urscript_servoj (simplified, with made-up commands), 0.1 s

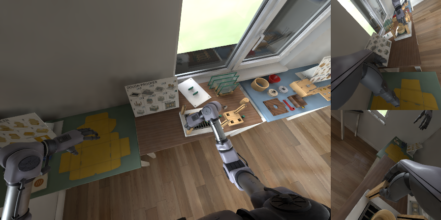R joints 6 18 104 56 -104 -73, 399 -266 1053, -3 -3 -100, 0 100 -3, 17, tips 16 31 124, 22 64 125, 5 62 125, -12 43 55, -28 40 51. L joints 6 51 121 78 -82 -31, 435 339 1214, 0 0 -100, -50 87 0, 96, tips 15 12 123, 26 -105 124, 5 -106 125, -16 -106 122, -40 -102 103. Torso joints 709. Base. Head -17 63. Camera 220 -19 1802, 43 -13 -89, -30 -95 0
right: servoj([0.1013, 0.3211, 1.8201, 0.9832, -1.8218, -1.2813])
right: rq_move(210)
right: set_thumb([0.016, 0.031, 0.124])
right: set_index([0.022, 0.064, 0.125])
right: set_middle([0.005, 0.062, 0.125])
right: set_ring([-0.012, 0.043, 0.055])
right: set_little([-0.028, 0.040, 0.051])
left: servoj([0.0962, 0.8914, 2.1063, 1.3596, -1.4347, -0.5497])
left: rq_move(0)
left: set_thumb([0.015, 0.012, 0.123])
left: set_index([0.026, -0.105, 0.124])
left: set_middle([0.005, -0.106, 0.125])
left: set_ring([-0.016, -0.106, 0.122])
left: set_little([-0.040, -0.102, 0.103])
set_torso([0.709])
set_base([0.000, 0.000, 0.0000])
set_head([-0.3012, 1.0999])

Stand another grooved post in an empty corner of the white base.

right: servoj([0.0708, 0.3445, 1.8117, 1.0139, -1.7672, -1.3143])
right: rq_move(249)
right: set_thumb([0.022, 0.074, 0.101])
right: set_index([0.020, 0.040, 0.115])
right: set_middle([0.005, 0.038, 0.112])
right: set_little([-0.028, 0.041, 0.051])
left: servoj([0.0958, 0.8908, 2.1071, 1.3579, -1.4355, -0.5493])
set_base([0.000, 0.000, 0.0001])
set_head([-0.2982, 1.1000])
